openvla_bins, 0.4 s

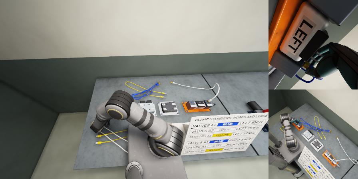R -84 116 667, 93 -15 34, -32 -80 52, 10, tips 10 25 104, 20 48 105, 6 49 106. Base. Camera 1543, 0 -59 -81

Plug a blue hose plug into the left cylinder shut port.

128 119 118 124 134 123 60 128 124 128 128 132 128 128 132 128 128 128 128
